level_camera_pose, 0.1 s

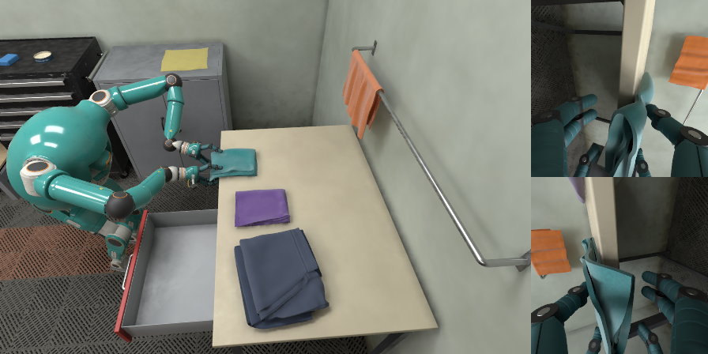R -226 1019 945, 93 28 25, -29 96 -2, 66, tips 0 -45 146, 12 39 147, -12 38 146. L -236 1017 1057, 95 28 -10, 29 -96 3, 66, tips 0 44 146, 12 -39 146, -12 -39 146. Base. Camera 1802, 0 74 67, 100 0 0
R443755486593528525471596498066t500500500i500500500m500500500 L441754514595528490529404503066t500500500i500500500m500500500 B500500500

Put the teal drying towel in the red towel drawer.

R444754486592530525469595498057t500505500i500495500m500495500 L441753514595530490530405503056t500495500i500505500m500505500
